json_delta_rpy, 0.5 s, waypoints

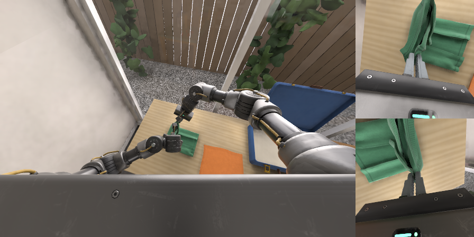R 535 -9 145, 1 30 -95, 35 89 28, 6. L 399 42 141, 44 11 -89, -29 -92 -25, 6. Base. Head 0 58. Camera 119 0 839, 53 0 -85, 0 -100 0

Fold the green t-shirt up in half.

{"right": {"position": {"x": -11.8, "y": -33.3, "z": -19.9}, "rotation": {"roll": 4.2, "pitch": -1.0, "yaw": 0.0}, "grip": 0.04}, "left": {"position": {"x": -12.2, "y": -31.7, "z": -19.0}, "rotation": {"roll": 3.8, "pitch": 0.5, "yaw": 0.6}}}
